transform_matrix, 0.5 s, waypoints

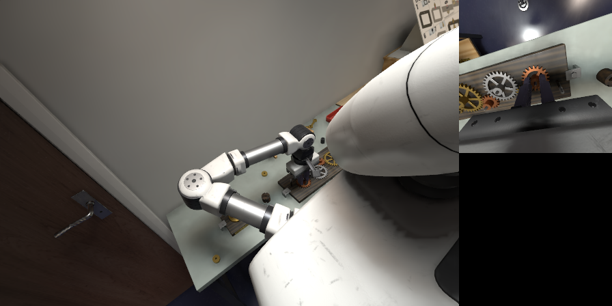R 499 -181 42, -1 0 -100, 13 99 -1, 17. Base. Camera 148 202 746, 68 -26 -68, -56 -79 -26
matrix: -0.992 0.127 -0.010 0.499 0.127 0.992 -0.004 -0.181 0.010 -0.006 -1.000 0.042; gripper: 0.017
base: 0.000 0.000 0.000

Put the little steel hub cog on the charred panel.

matrix: -0.991 0.132 -0.008 0.499 0.132 0.991 -0.004 -0.181 0.007 -0.005 -1.000 0.044; gripper: 0.029
